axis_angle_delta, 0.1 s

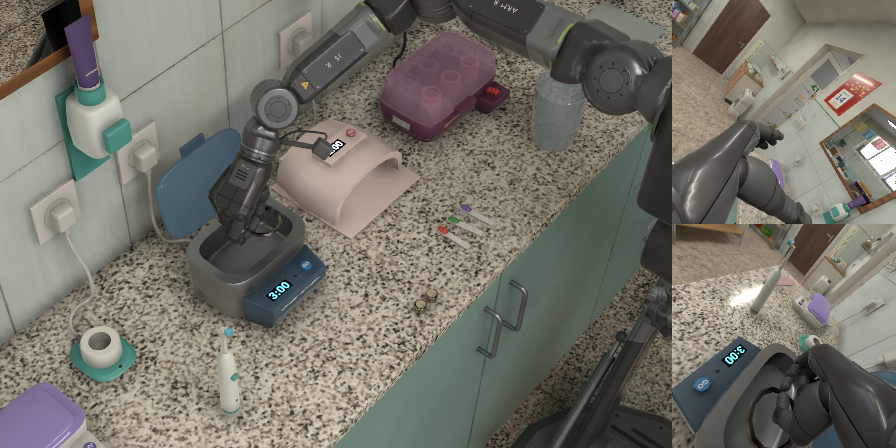R 373 -629 926, 2 1 -100, 99 14 2, 0, tips 17 36 106, 19 53 108, 6 45 63, -10 42 56, -22 41 51. L 417 38 1419, 9 -99 -9, -100 -9 1, 96, tips 15 12 123, 21 -106 124, 4 -106 125, -13 -107 122, -28 -104 102. Camera 1201 231 2270, -52 -42 -74, -65 76 1

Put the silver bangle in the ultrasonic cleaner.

right position: 0.1 -0.1 -0.3; thumb: 0.0 0.8 -0.4; index: 0.1 -0.6 -0.4; middle: 0.0 0.0 0.1; ring: 0.0 0.0 0.0; little: 0.0 0.0 0.1
left position: 0.0 0.0 0.0
